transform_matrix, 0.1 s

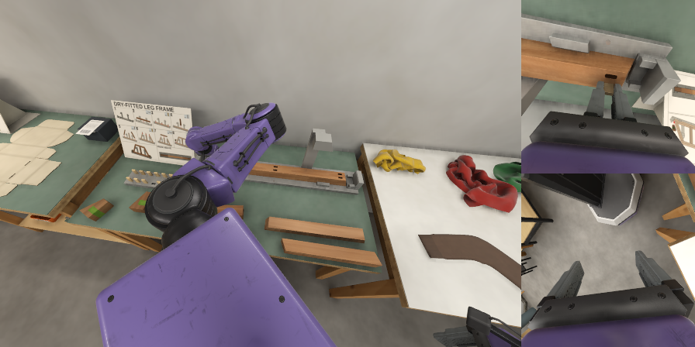R 323 -264 244, -38 4 -93, 88 34 -34, 94. L 268 660 85, 26 24 -93, -68 74 0, 18. Base. Head 52 54. Camera 95 58 748, 36 46 -81, 79 -62 0
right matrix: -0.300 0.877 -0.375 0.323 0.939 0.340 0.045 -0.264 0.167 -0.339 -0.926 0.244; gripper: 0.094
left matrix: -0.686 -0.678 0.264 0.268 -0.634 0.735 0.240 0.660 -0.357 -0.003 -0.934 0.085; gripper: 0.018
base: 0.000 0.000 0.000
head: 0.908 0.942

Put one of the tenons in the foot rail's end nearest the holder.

right matrix: -0.300 0.877 -0.376 0.323 0.939 0.340 0.045 -0.264 0.167 -0.339 -0.926 0.244
left matrix: -0.686 -0.677 0.265 0.268 -0.634 0.736 0.240 0.660 -0.357 -0.003 -0.934 0.084; gripper: 0.000
